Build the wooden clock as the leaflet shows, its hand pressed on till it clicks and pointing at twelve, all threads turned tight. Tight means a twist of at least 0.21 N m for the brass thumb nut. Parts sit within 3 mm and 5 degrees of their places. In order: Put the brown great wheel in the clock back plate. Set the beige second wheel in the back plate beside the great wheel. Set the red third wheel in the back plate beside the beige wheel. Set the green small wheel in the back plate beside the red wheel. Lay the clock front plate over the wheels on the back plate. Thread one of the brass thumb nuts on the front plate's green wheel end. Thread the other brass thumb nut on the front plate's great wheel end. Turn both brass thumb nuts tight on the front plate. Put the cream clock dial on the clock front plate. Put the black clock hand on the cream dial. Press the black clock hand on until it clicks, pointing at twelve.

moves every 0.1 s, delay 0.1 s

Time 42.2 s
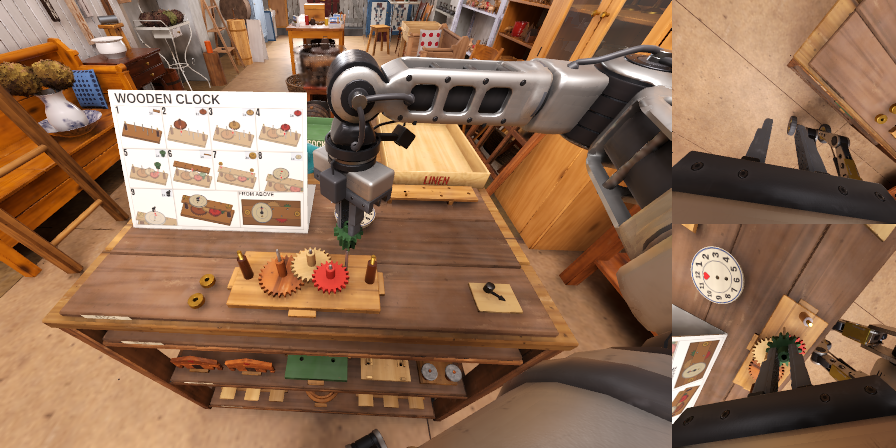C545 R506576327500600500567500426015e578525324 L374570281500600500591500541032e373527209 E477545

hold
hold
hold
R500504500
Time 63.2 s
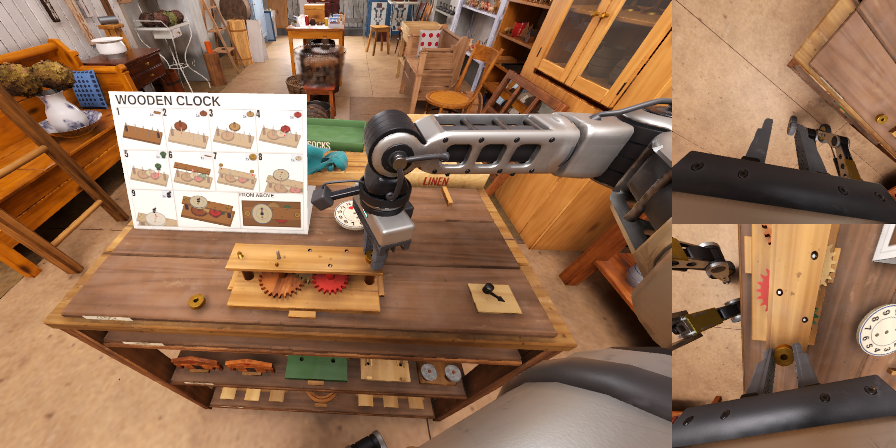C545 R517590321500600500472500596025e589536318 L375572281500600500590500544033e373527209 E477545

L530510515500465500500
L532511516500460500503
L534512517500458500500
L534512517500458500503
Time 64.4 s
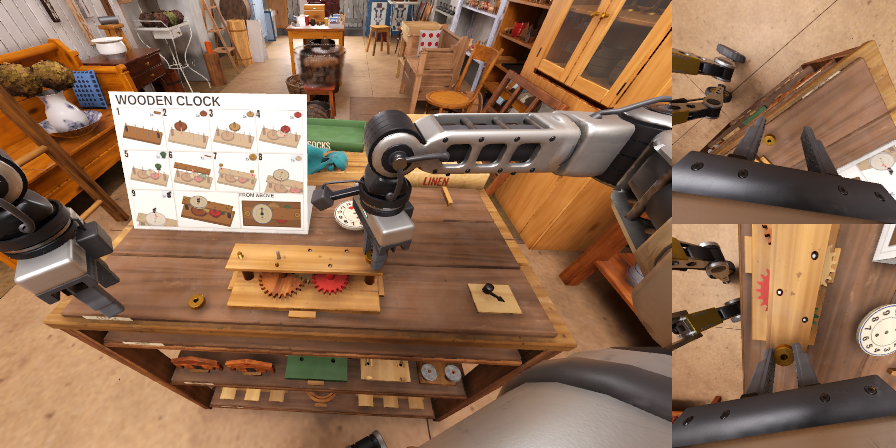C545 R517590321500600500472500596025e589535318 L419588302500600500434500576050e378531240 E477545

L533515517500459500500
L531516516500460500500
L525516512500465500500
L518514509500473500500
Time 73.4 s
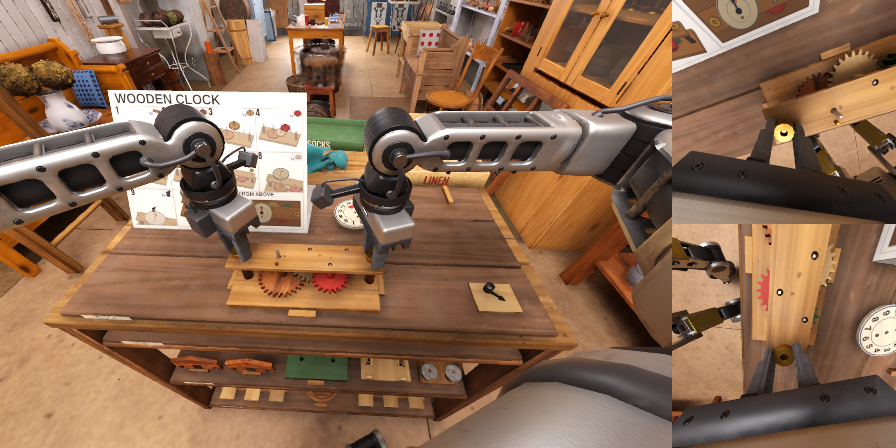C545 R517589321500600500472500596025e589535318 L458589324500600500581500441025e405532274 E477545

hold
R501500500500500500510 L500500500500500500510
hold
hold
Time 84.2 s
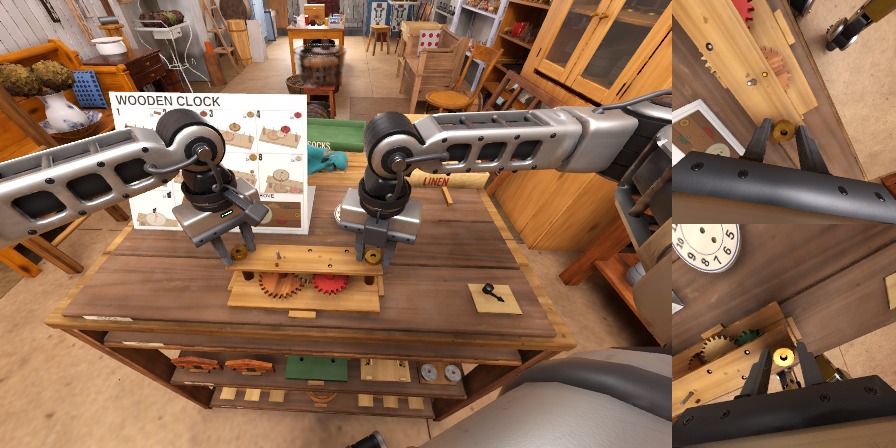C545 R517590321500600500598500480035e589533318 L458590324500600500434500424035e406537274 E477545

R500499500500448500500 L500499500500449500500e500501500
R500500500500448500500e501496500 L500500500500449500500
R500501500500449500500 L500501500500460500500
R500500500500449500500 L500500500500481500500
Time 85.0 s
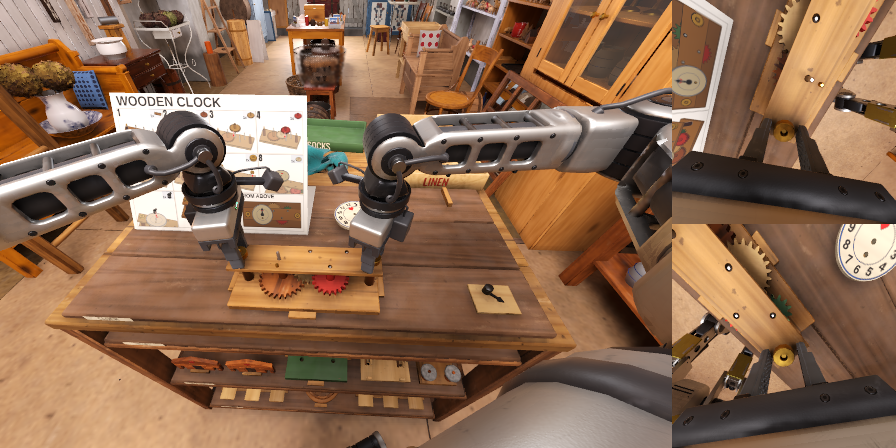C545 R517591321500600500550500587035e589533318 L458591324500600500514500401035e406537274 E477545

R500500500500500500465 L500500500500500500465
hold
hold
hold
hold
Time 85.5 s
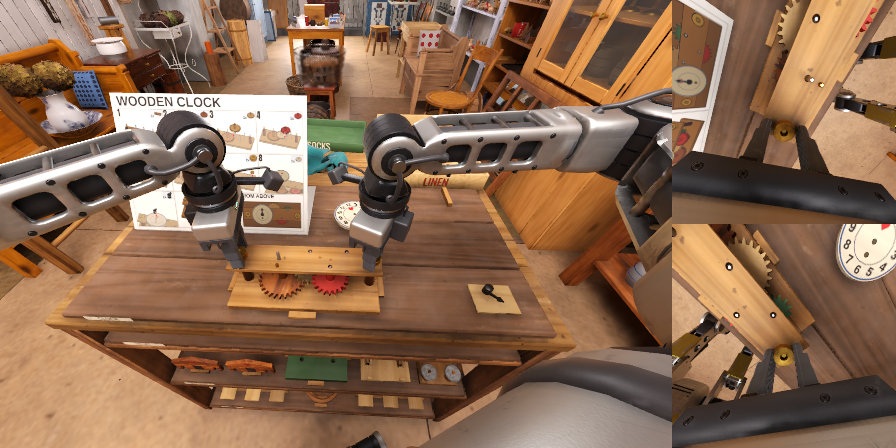C545 R517591321500600500550500587025e589533318 L458591324500600500514500401035e405537274 E477545

hold
hold
hold
R500500500500512500500
R500500500500533500500
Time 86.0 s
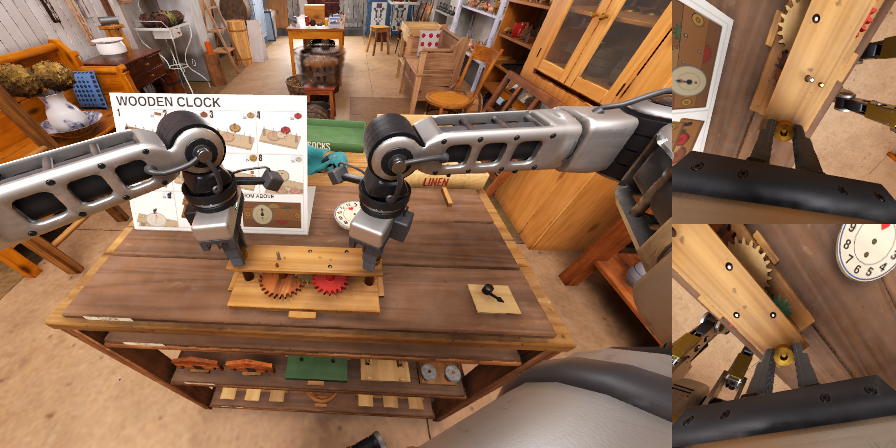C545 R517591321500600500550500587025e589533318 L457591324500600500514500401025e405537274 E477545

R500500500500547500500e501499500 L500500500500512500500
R500500500500551500500 L500500500500533500500
R500500500500551500500 L500500500500547500500
R500500500500551500500 L500500500500551500500
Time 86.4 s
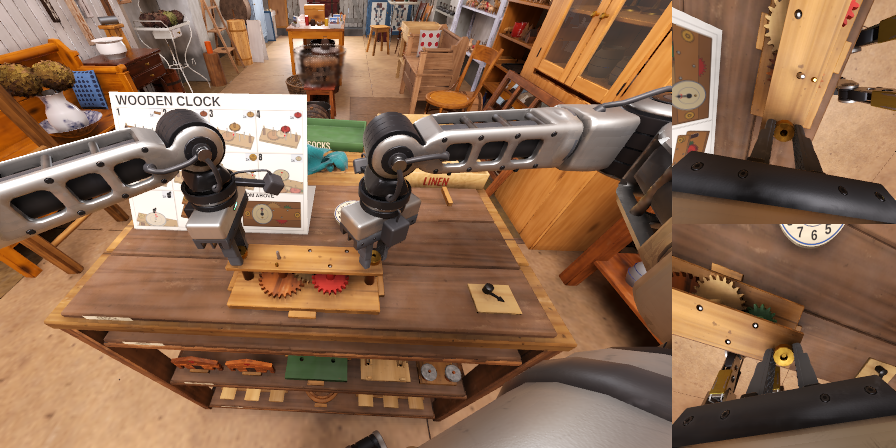C545 R517590321500600500591500541025e589533318 L458590324500600500490500400025e405537274 E477545

R500500500500552500500e501499500 L500500500500551500500
R500500500500552500500 L500500500500551500500
R500500500500551500500 L500500500500551500500
R500500500500551500500 L500500500500551500500
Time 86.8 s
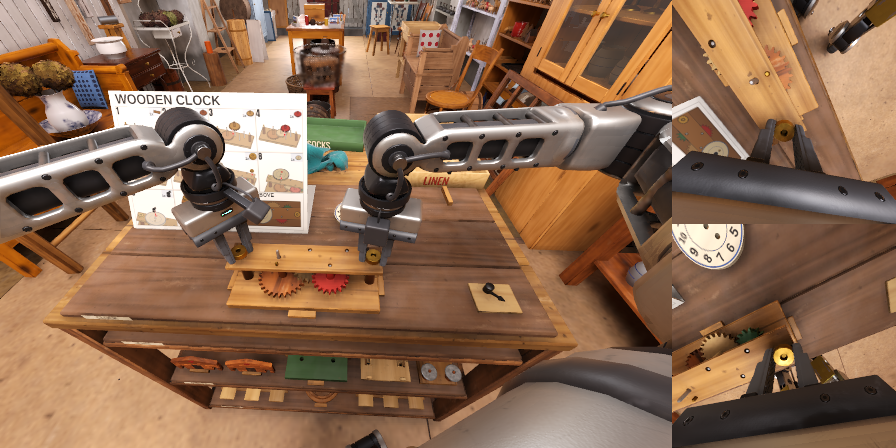C545 R517590321500600500594500465025e589532318 L458590324500600500423500436025e405535274 E477545

R500500500500551500500 L500500500500552500500
R500500500500552500500e501498500 L500500500500552500500
R500500500500552500500 L500500500500551500500
R500500500500551500500 L500500500500551500500
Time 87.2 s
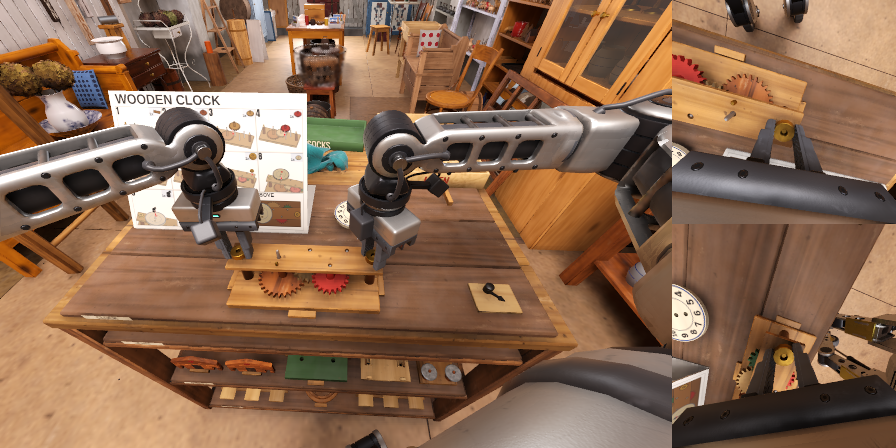C545 R517590321500600500541500409025e589533318 L458590324500600500400500509025e405535274 E477545

R500500500500551500500 L500500500500552500500
R500500500500551500500 L500500500500552500500
R500500500500551500500 L500500500500551500500
R500500500500552500500e501499500 L500500500500551500500
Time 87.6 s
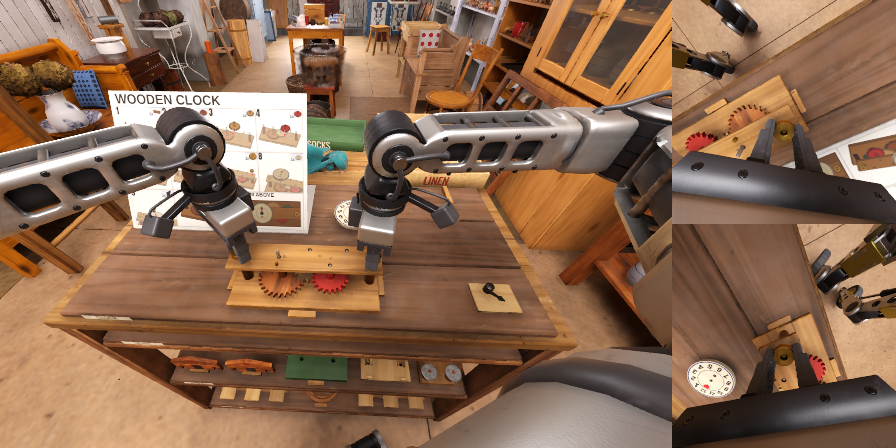C545 R517590321500600500465500406025e589534318 L458590324500600500436500577025e405534274 E477545

R500500500500552500500 L500500500500551500500
R500500500500551500500 L500500500500552500500
R500500500500551500500 L500500500500552500500
R500500500500552500500 L500500500500551500500
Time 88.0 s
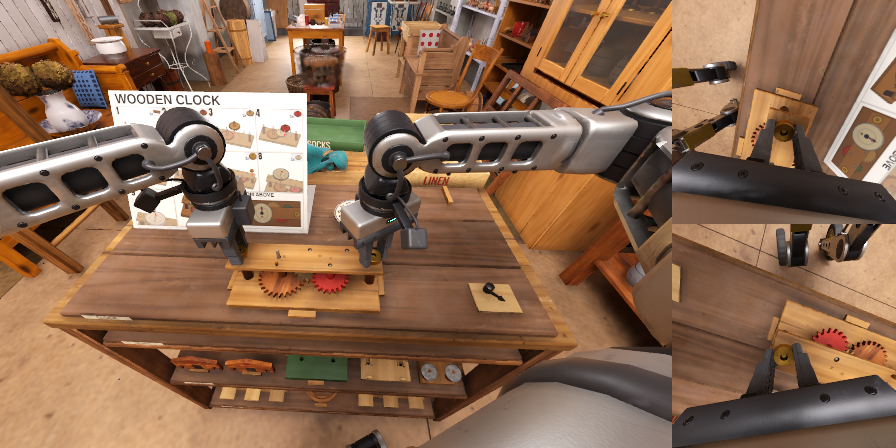C545 R517590321500600500409500458025e589534318 L458590324500600500509500600025e405533274 E477545

R500500500500552500500e501499500 L500500500500551500500
R500500500500551500500 L500500500500551500500
R500500500500551500500 L500500500500552500500
R500500500500551500500 L500500500500552500500
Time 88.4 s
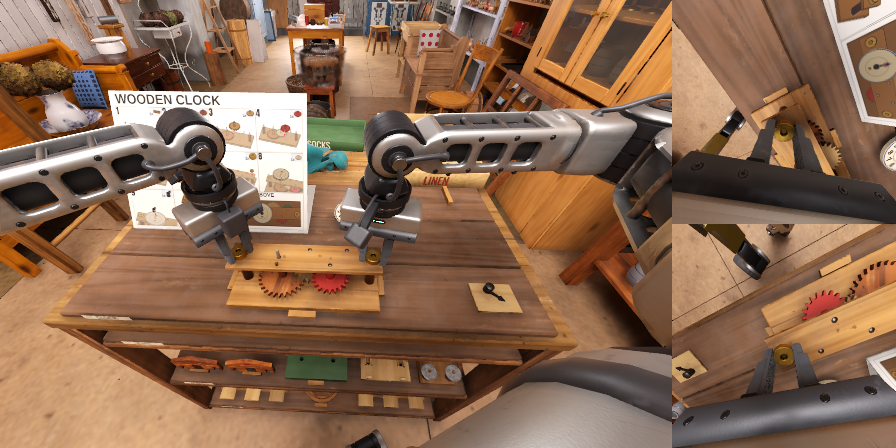C545 R517590321500600500406500535025e589534318 L458590324500600500577500564025e405533274 E477545

R500500500500552500500e501499500 L500500500500551500500
R500500500500552500500 L500500500500551500500
R500500500500540500500 L500500500500552500500
R500500500500519500500 L500500500500552500500
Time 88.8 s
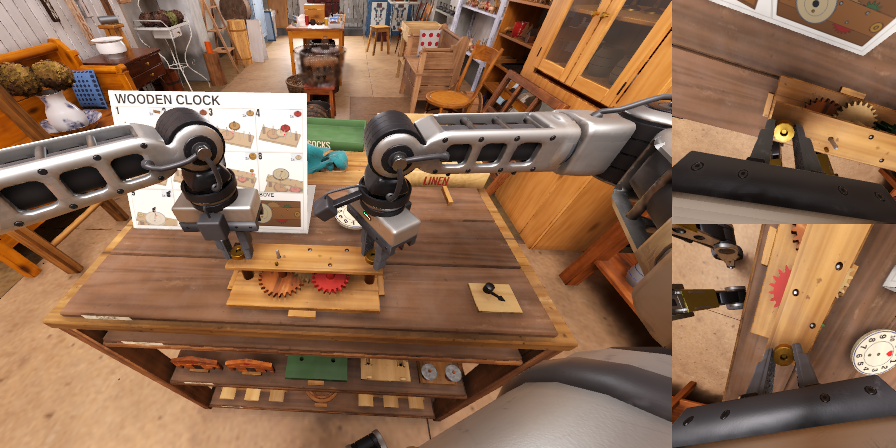C545 R517590321500600500459500591025e589535318 L458590324500600500600500491025e405532274 E477545

L500500500500540500500
L500500500500519500500
hold
hold
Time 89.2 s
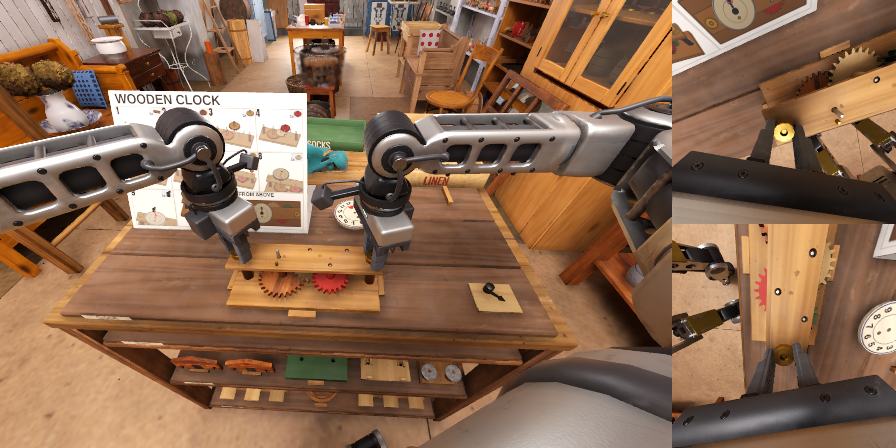C545 R517590321500600500475500597025e589535318 L458590324500600500580500439025e405532274 E477545

R500500500500500500510 L500500500500499500510
hold
L500500500500500500500
hold
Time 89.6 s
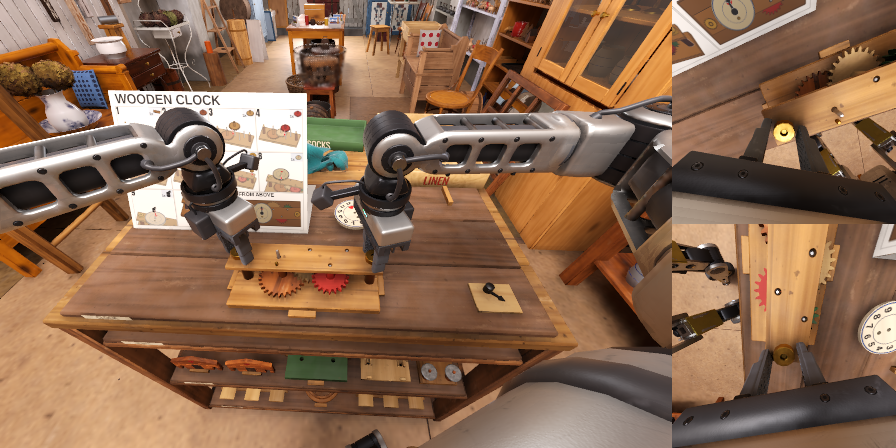C545 R517590321500600500475500597035e589535318 L458590324500600500580500440035e405532274 E477545

R500500500500497500500 L500500500500497500500
R500500500500482500500 L500500500500478500500
R500500500500467500500 L500500500500458500500
R500500500500460500500 L500500500500450500500
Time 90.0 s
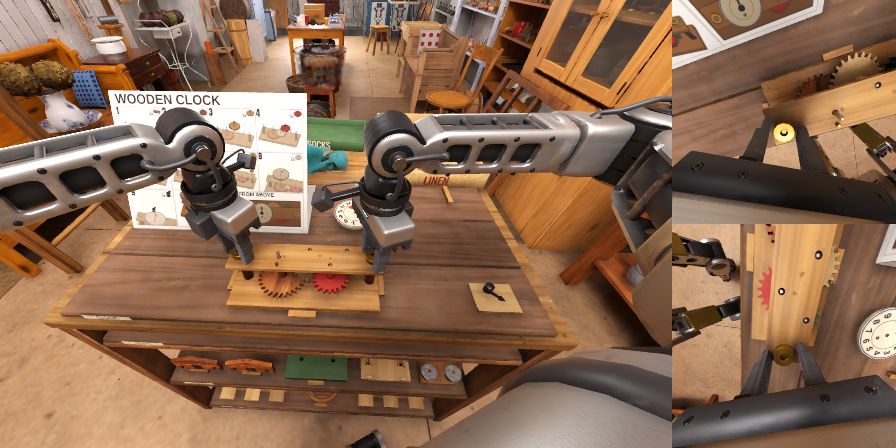C545 R517590321500600500463500593035e589535318 L458590324500600500587500451035e405532274 E477545

R500500500500459500500 L500500500500449500500
R500500500500459500500e501497500 L500500500500449500500
R500500500500459500500 L500500500500449500500
R500500500500459500500 L500500500500449500500
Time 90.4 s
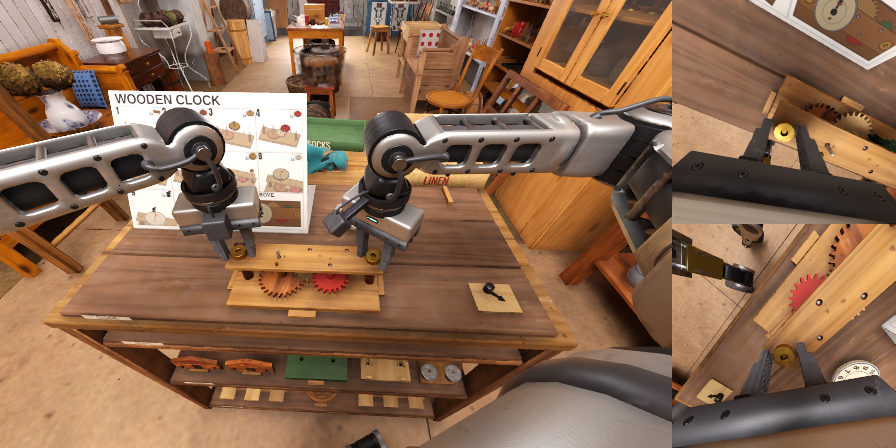C545 R517590321500600500416500555035e589535318 L457590324500600500597500526035e405533274 E477545

R500500500500459500500 L500500500500449500500
R500500500500459500500 L500500500500448500500
R500500500500459500500 L500500500500448500500
R500500500500459500500e501497500 L500500500500449500500
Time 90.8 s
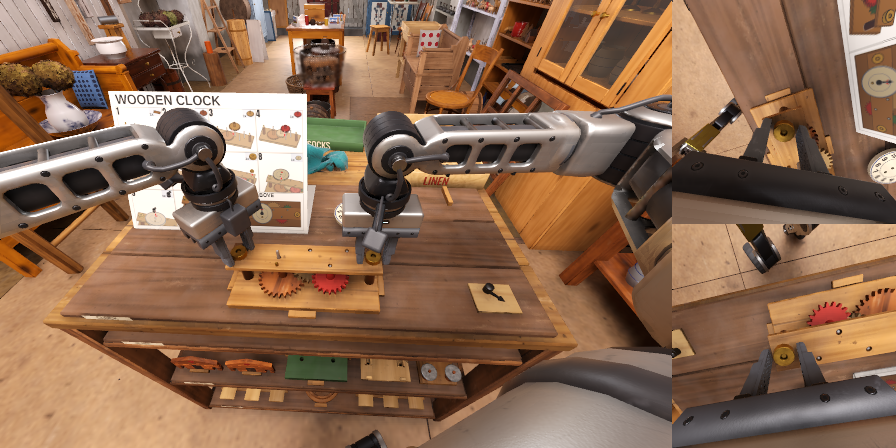C545 R517590321500600500400500495035e589535318 L457590324500600500550500587035e405534274 E477545

R500500500500459500500 L500500500501449500500
R500500500500459500500 L500500500501449500500
R500500500500459500500 L500500500500449500500
R500500500500459500500 L500500500500448500500
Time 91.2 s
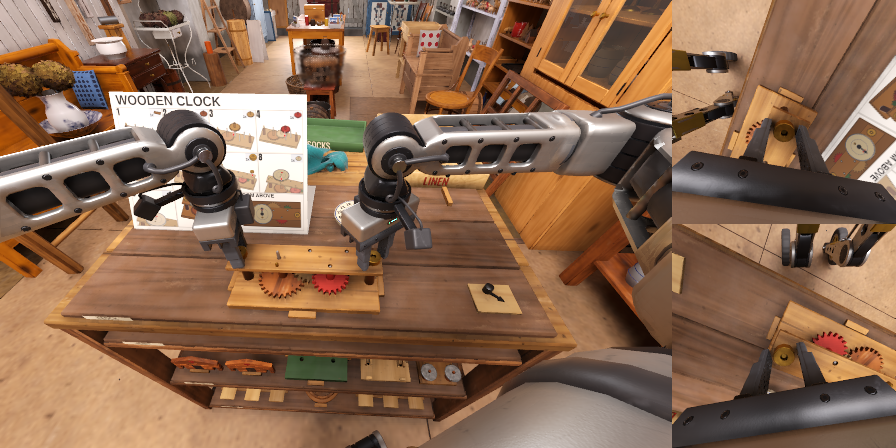C545 R517591321500600500422500437035e589535318 L457591324500600500474500597035e405535274 E477545

R500500500500459500500 L500500500500448500500
R500500500500459500500e501497500 L500500500500449500500
R500500500500460500500 L500500500500449500500
R500500500500460500500 L500500500500449500500e499500499
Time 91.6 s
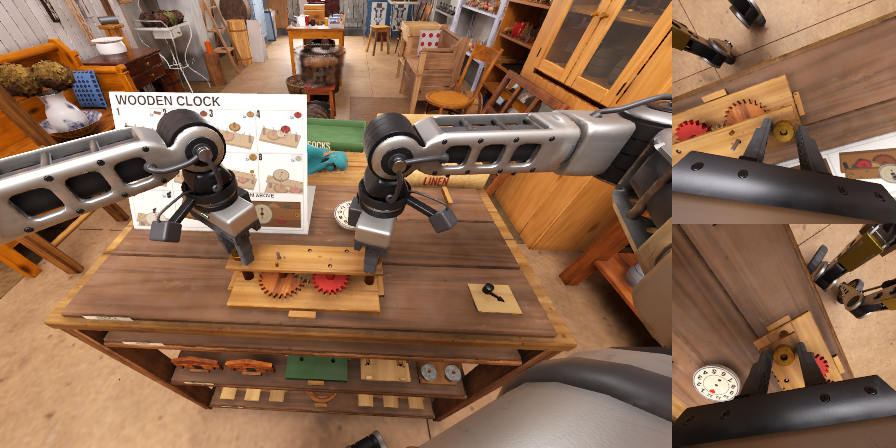C545 R517591321500600500474500403035e589534318 L457591324500600500413500550035e406536274 E477545

R500500500500462500500 L500500500500452500500
R500500500500476500500 L500500500500470500500
hold
hold
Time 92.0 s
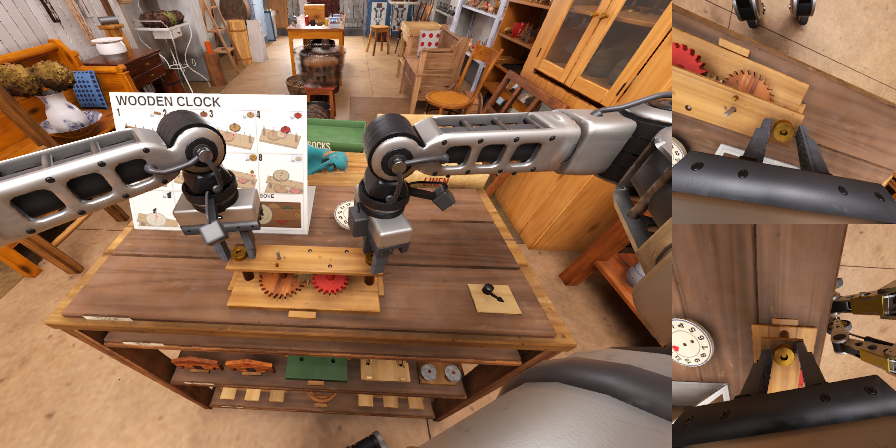C545 R517591321500600500525500403035e589534318 L457591324500600499401500487035e406536274 E477545

R500500500500500500465 L500500500501500500465
hold
hold
L500500500
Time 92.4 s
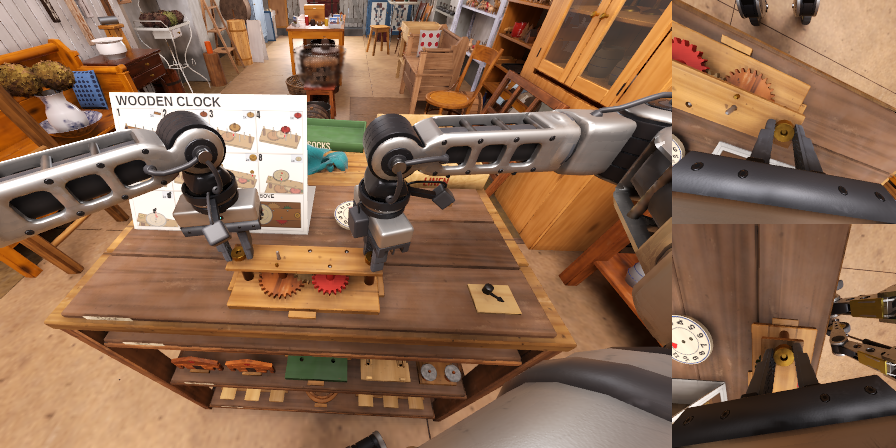C545 R517591321500600500526500403025e589534318 L457591324500600500401500486025e405536274 E477545

R500500500500503500500 L500500500500504500500
R500500500500518500500 L500500500500523500500
R500500500500534500500 L500500500500543500500
R500500500500541500500e501499500 L500500500500551500500
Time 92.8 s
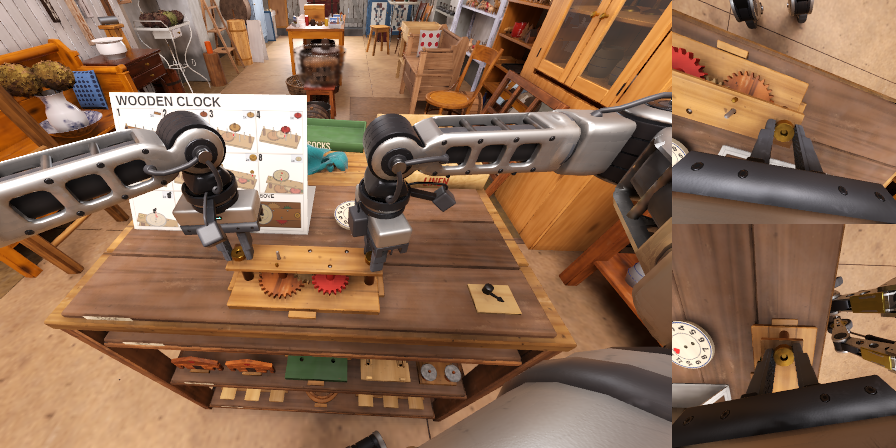C545 R517591321500600500514500401025e589534318 L458591324500600500400500501025e405536274 E477545

R500500500500542500500 L500500500500552500500
R500500500500542500500 L500500500500553500500
R500500500500542500500 L500500500500553500500
R500500500500543500500 L500500500500553500500
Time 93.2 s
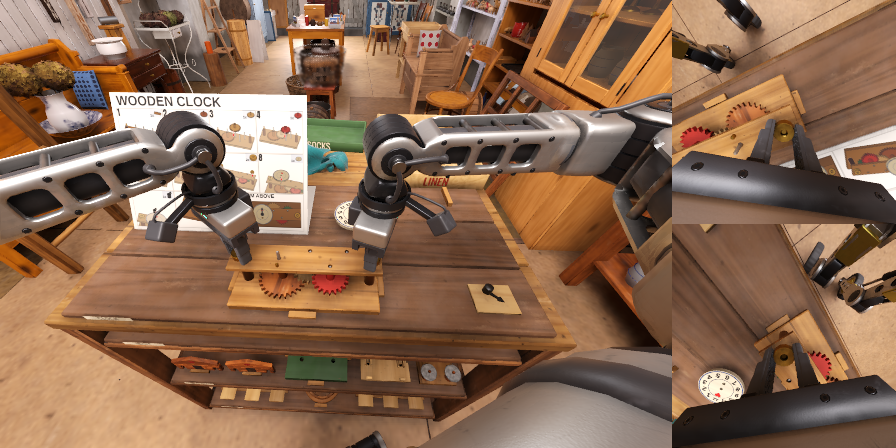C545 R517591321500600500453500412025e589535318 L458591324500600500431500572025e405535274 E477545

R500500500500543500500e501499500 L500500500500553501500
R500500500500542500500 L500500500500553501500
R500500500500542500500 L500500500500553500500
R500500500500542500500 L500500500500553500500
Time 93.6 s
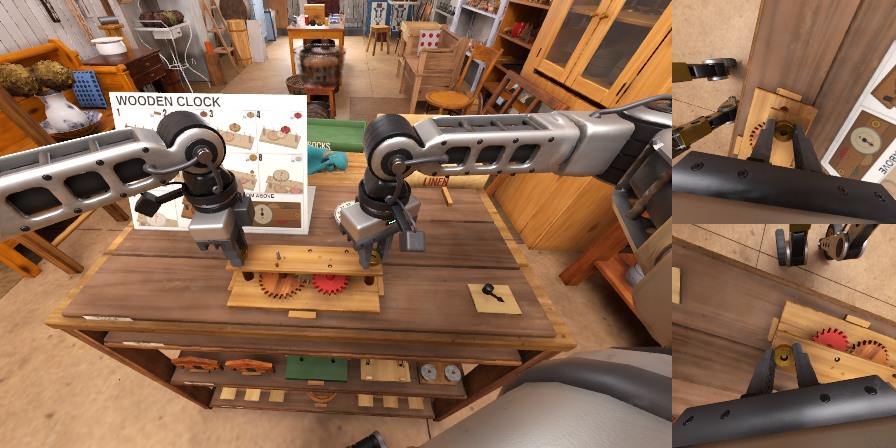C545 R517591321500600500409500458025e589535318 L457591324500600500504500600025e405534274 E477545

R500500500500542500500 L500500500500553500500
R500500500500542500500e502499500 L500500500500554500500
R500500500500542500500 L500500500500552500500
R500500500500538500500 L500500500500544500500
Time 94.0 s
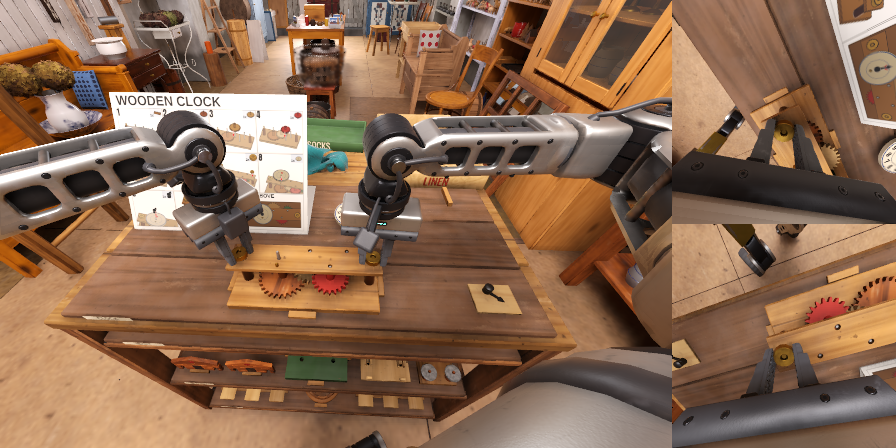C545 R517591321500600500402500521025e589535318 L457591324500600500576500565025e405534274 E477545

R500500500500534500500 L500500500500536500500
R500500500500532500500 L500500500500534500500
R501500501500530500500 L500500499500532500500
R501500501500520500500 L500500500500520500500
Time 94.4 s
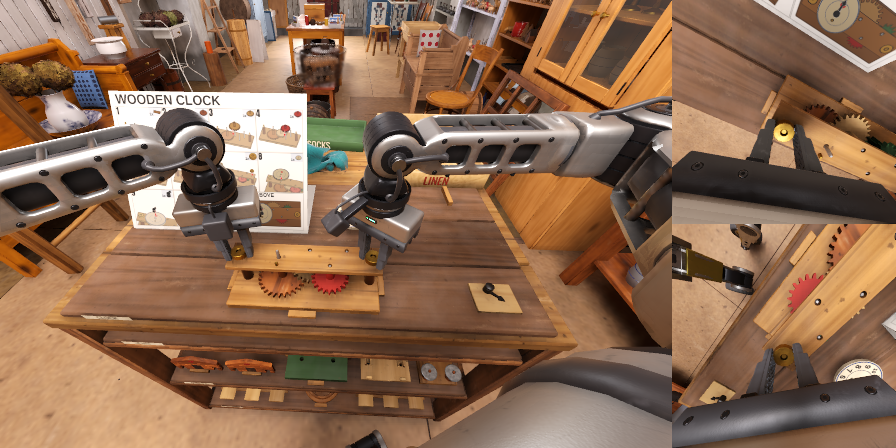C545 R517590320500600500426500568025e589535318 L458590324500600500599500513027e405533274 E477545

hold
R500500501
hold
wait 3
L501500500
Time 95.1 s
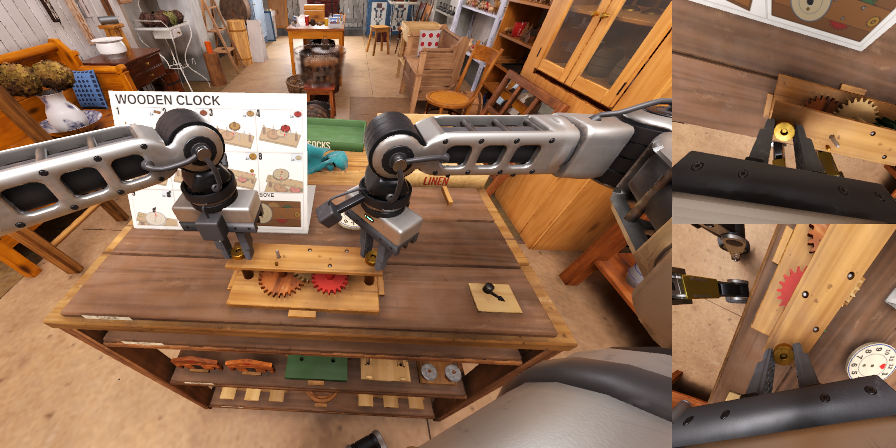C545 R517590321500600500439500579026e589536318 L457590324500600500600500496027e405533274 E477545

hold
hold
R500500501500501500514 L501500501500501500513
hold
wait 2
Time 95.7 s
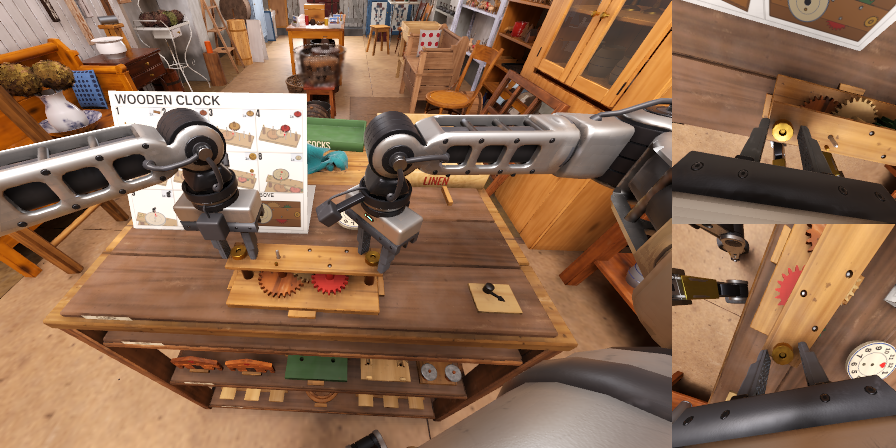C545 R517590321500600500439500580040e589536318 L458590324500600500600500495040e406533274 E477545

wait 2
R500493501500499500506 L498494499
R499481504500498500500e498488502 L494484497
R498478515500496500526 L484478493500499500500
R497484532500494500500 L469479487500497500500
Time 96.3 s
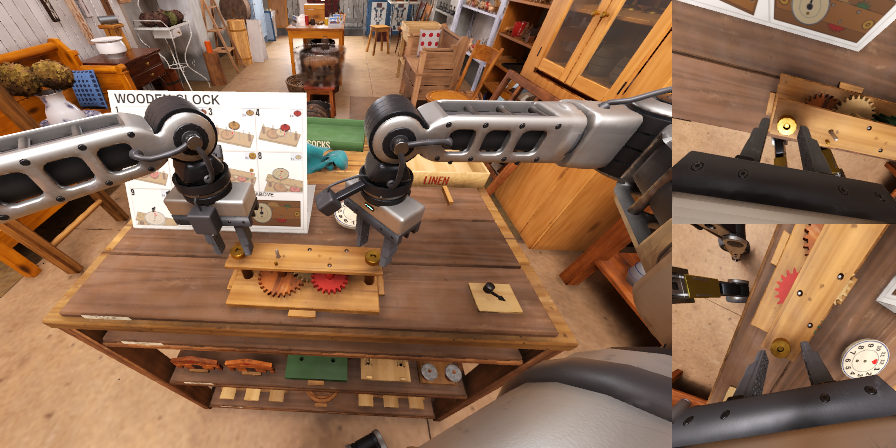C545 R517584322500600500438500578060e589533318 L456585323500600500600500495040e404531273 E477545

R495494545500492500521 L459483484500497500500
R494503548500491500500 L456487482500497500500e471491471
R495509548501491500520 L456488482500497500500e472491468
R496513548501491500500 L456489482500497500500
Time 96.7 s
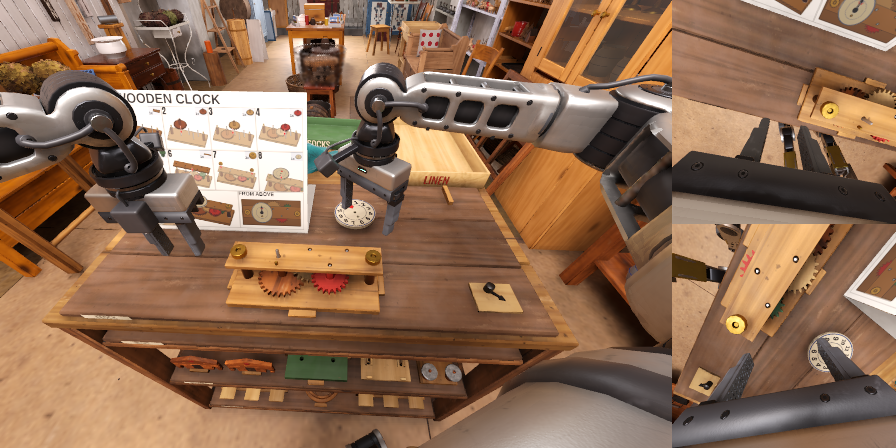C545 R515583342500600499429500570103e585532321 L438578316500600501600500500040e392527263 E477545

R495517547501491500500 L456490482499497500500
R495519545501491500500 L456491482499497500500
R496520538501492500500 L456491482500497501500
R497519527501494500500 L456491482500497501500
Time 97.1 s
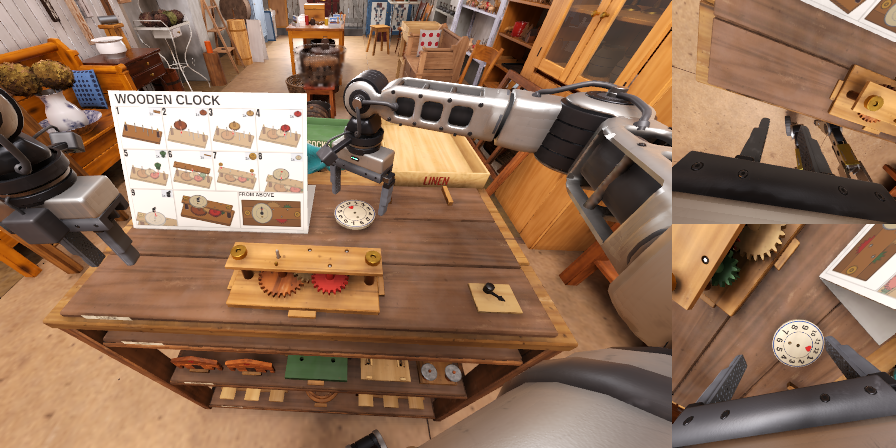C545 R513590362500600499420500560109e576534324 L418574308501600500600499505040e382526248 E477545

R498514515501496500500 L461492484
R500507506 L471494488499498500500
L482497492
hold
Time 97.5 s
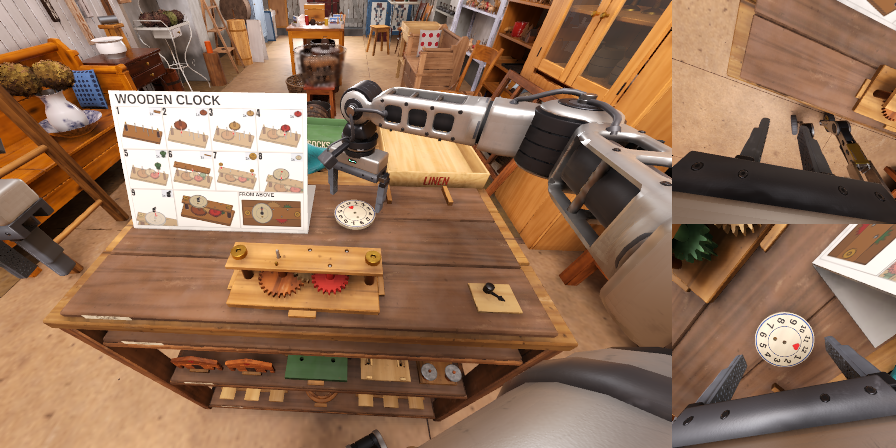C545 R512595367500600500417500555109e571536326 L403571302500600500600500508040e377525236 E477545

L499500499
hold
hold
R499511501
R500523502500499500500 L500500501
